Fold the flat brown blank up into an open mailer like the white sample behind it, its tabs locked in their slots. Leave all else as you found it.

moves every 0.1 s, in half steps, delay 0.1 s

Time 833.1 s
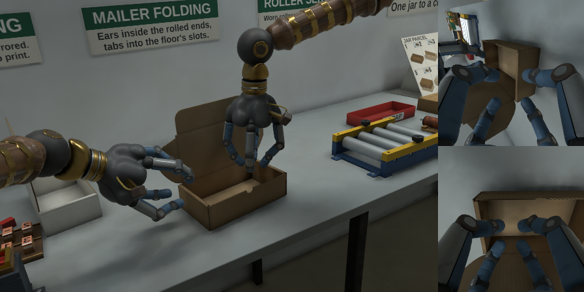C523 R512597457493600503402492517037t500471679i528501679m500528679r472500679e616492464 L466596424568555548509559420060t500540679i540500678m500460679r460500678e421523291

R553458508492498516500t500496500i504500500m500504500 L497474480494502512500
R555460507492498516500t500495500i505500500m500505500r495500500e588484485 L496474481493500510500t500503500i503500500m500497500r497500500
R553460508493500518500m500504500e587482481 L496474481491500511500
R551462509493500515500t500496500i504500500m500505500r495500500 L497474480491502511500t500502500i503500500m500497500r497500500
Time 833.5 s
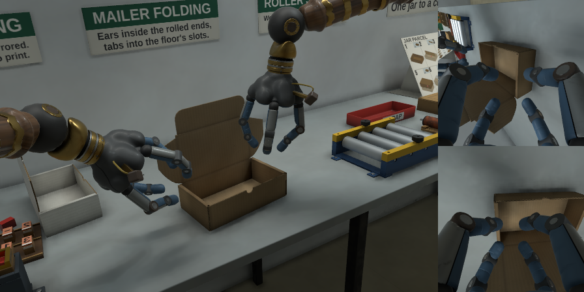C523 R525586459480598497403481517049t500465679i534500679m500534679r466500679e642487461 L464589420561565544504554416068t500544679i543500679m500457679r457500678e412511289

R550468511493500510500t500496500i504500500m500504500r496500500 L496474478493502510500e470454507
R547474513491500509500t500496500i505500500m500505500r495500500 L495474479493500510500t500503500i503500500m500497500r497500500
R543478515492498506500t500496500i505500500m500504500r496500500 L493474480492500513500
R542482514494498505500t500496500i505500500m500505500r495500500 L495474479492500513500t500503500i503500500m500497500r497500500
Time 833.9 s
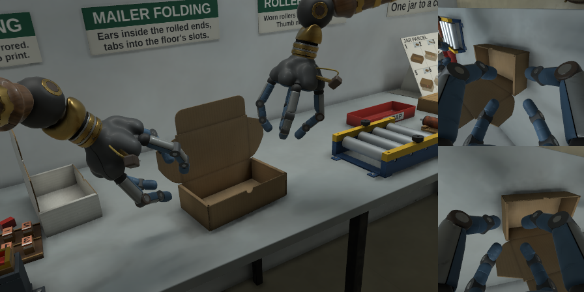C523 R534580462472596492405474518057t500461679i538500679m500538679r462500679e653485458 L463585415556572540499549413072t500546679i546500679m500454679r454500678e407503288

R542484514492500503500t500496500i504500500m500504500r496500500 L493474478491500511500
R541484515492500503500t500496500i504500500m500505500r495500500 L493474478491502511500t500503500i503500500m500497500r497500500
R542482517492498503500t500496500i504500500m500504500r496500500e529484489 L493474478493502510500t500502500
R542482517492498503500t500496500i505500500m500505500r495500500 L493474478493500510500t500503500i503500500m500497500r497500500
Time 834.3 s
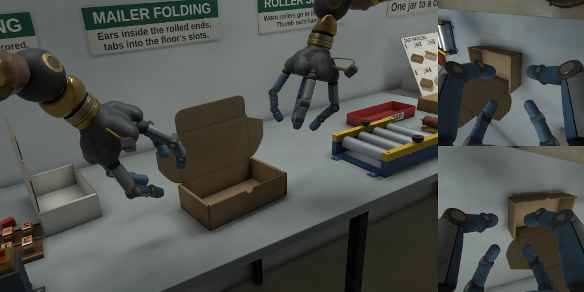C523 R542576465469594487406472519068t500456679i543500679m500544679r456500679e663483454 L461579411549580535495543410079t500549679i549500679m500451679r451500679e402493289

R541482515492500503500t500496500i505500500m500504500r496500500 L492474479492500513500
R541484515492500503500t500496500i505500500m500504500r495500500 L493474478492500513500t500503500i503500500m500497500r497500500
R541484515492498503500t500496500i504500500m500504500r496500500 L492474476491500511500
R541484515492498503500t500496500i504500500m500505500r495500500 L491474477491500511500t500504500i505500500m500495500r495500500e485458513
